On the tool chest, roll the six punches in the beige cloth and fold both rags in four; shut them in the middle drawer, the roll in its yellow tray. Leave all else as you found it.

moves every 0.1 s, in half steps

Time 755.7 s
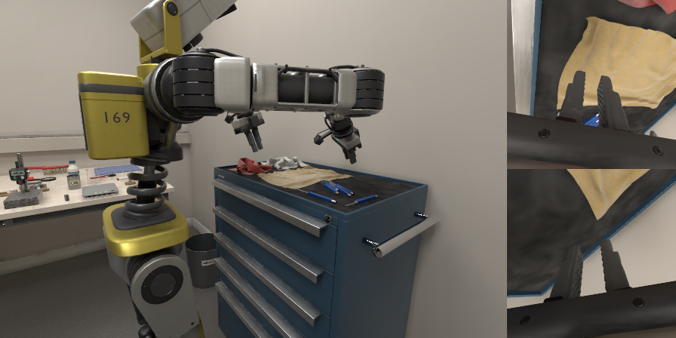C511 R588536467544578544477462590022e551488372 L503528476534594503573471562016e428460518

R483496472499532516500 L452478584496502510500
R483498472500532517500 L453478583496502510500
R484498471500532517500 L453478583496502510500
R484496471499532516500 L455478584497502509500
R483496472499532516500 L458480579497502509500
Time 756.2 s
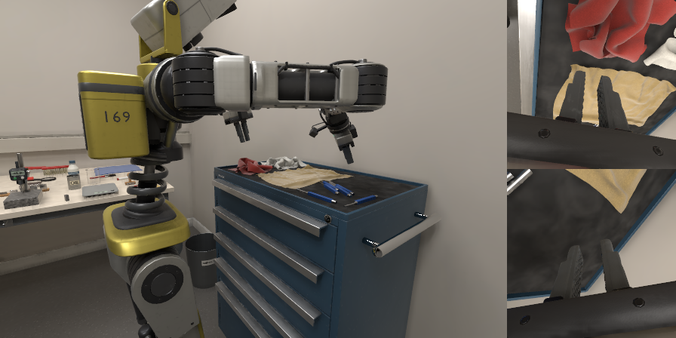C511 R584535459543585531511461591022e551485371 L490522499527596498576480562016e406467521

R481496473500532517500 L473488549
R481496471500532517500
R482496469499532516500
R483496472499532516500 L501500499500500500500
R481496473499532518500
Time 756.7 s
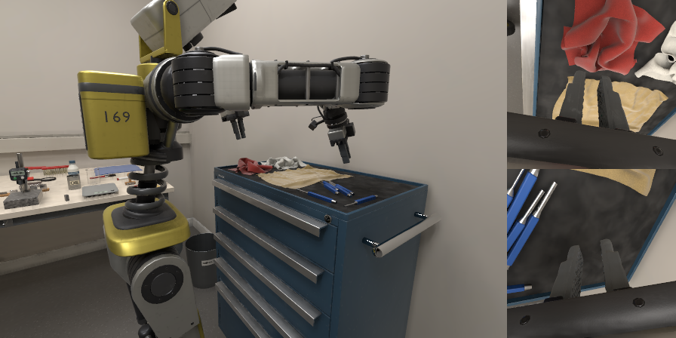C511 R579534452538591518544465583022e551484370 L487520505524597497577482562016e402469521

R480496472499532518500
R480498472499532516500
R478498474499532516500
R480496472500532517500
R480496472500532517500
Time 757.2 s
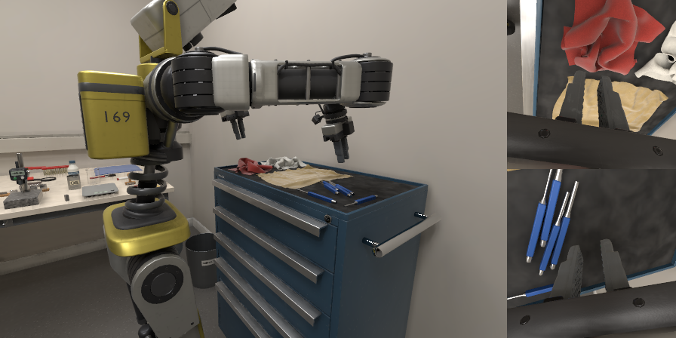C511 R573532444527596508571474565022e551484368 L487520505525597497576483562016e402469521

R480496472499534516500
R480496475499532516500
R480494475500532517500
R478496474500532517500
R478496474499532516500
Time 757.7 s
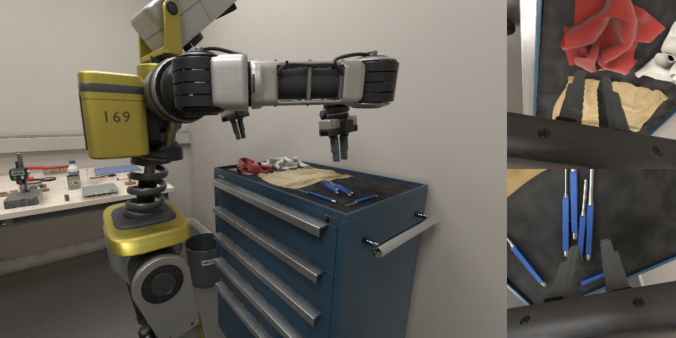C511 R567531437513599502591487540022e552484364 L487520505525597497576483562016e402469521

R478496474499532516500
R480494475500532517500
R481494476500530517500
R488496486499518510500
hold
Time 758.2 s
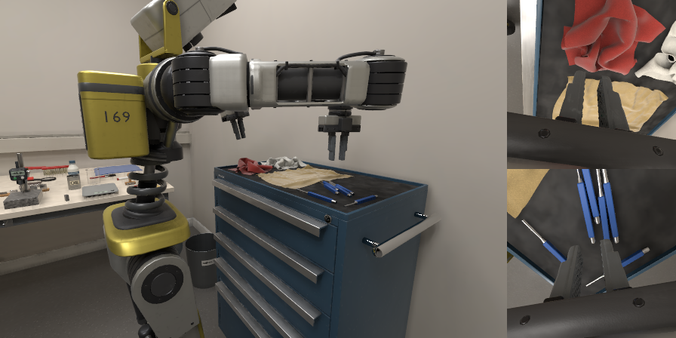C511 R563530431500600500599500515022e552485360 L487520505525597497576482562016e402469521

R499500501
R500500500500500500500
R500504497500500500493
R500522494500502500500
R501544490
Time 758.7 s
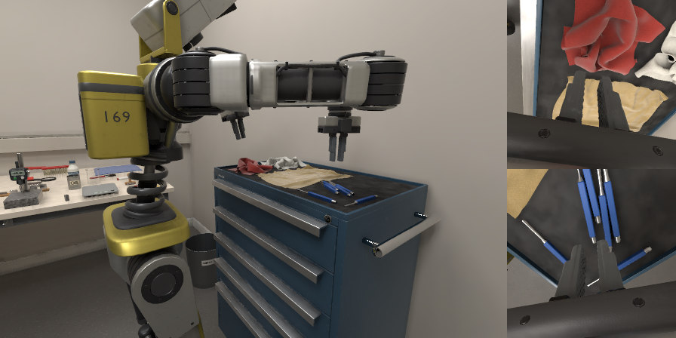C511 R562532430500600500599500514015e552486359 L487520505525597497576482562016e402469521

R500554486500502500500
R500554486500502500500
R500554486500502500500
R501552487500502500500
R501546493
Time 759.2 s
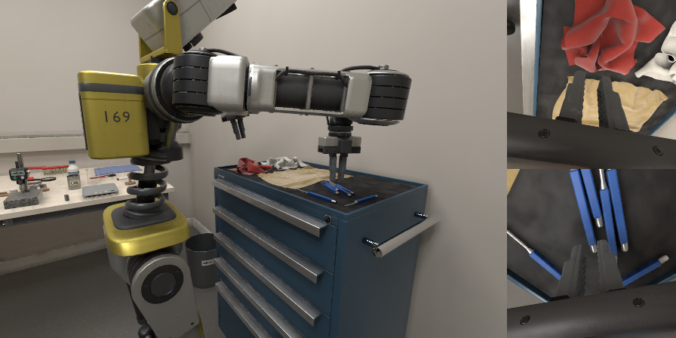C511 R562546427500600500599500512015e552492355 L487520505525597497576483562016e402469521

R500536497
R500526500
R500518500
R500514500
R500512500
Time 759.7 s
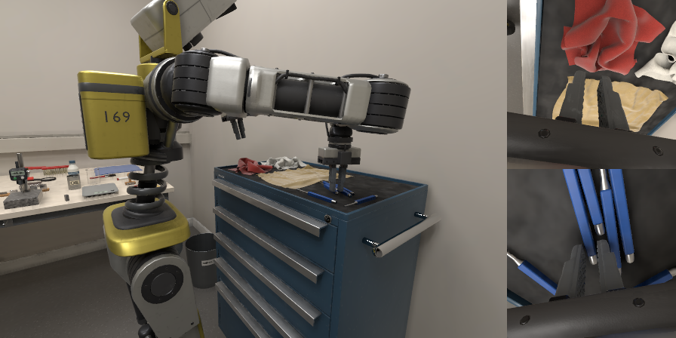C511 R563553426500600500599500512015e552495355 L487520505525597497576482562016e402469521

R500508500
hold
hold
hold
R499500501500500500485
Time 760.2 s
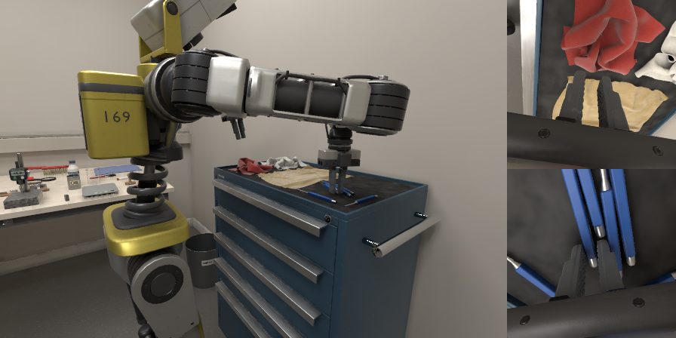C511 R563554426500600500599500512014e552496355 L487520505525597497576483562016e402469521

hold
R500500500
hold
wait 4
R503496489
R504488479
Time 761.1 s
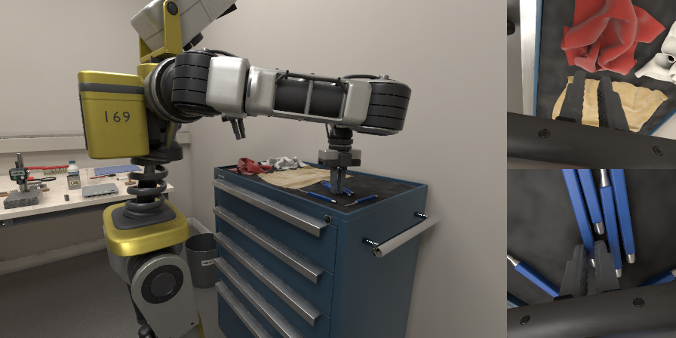C511 R563554425500600500599500512010e552496354 L487520505525597497576483562016e402469521

R503462483
R499440496500504500500
R492454514500516500500
R486484526500530500500
R484500529500536500500
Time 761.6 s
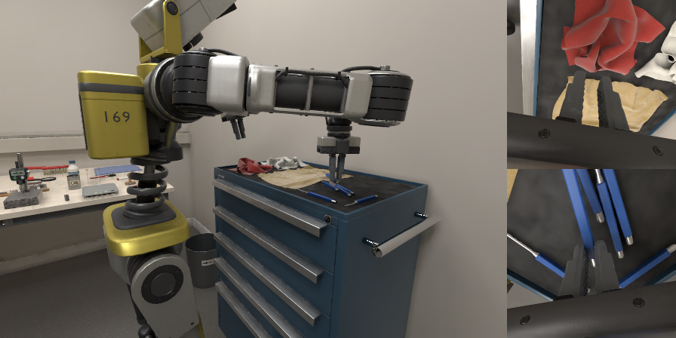C511 R561545427500600500600500497010e552492355 L487520505525597497576483562016e402469521

R484502529500536500500
R482502530500536500500
R482500530500536500500
R482500530501536499500
R482500530501538499500
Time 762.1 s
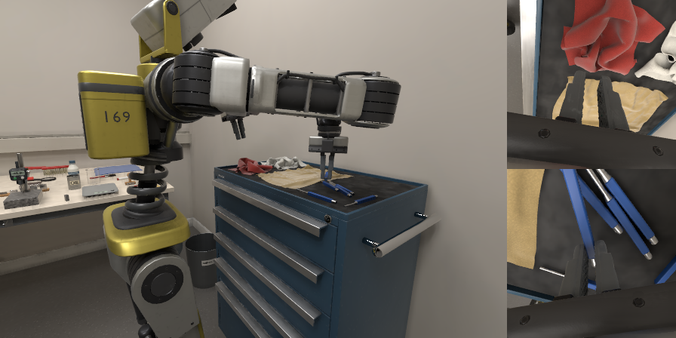C511 R556545435500600500593500463010e552493362 L487520505525597497576483562016e402469521

R482500530501538501500
R482502530501536501500
R482502530500536500500
R484500529500536500500
R484500529500536500500
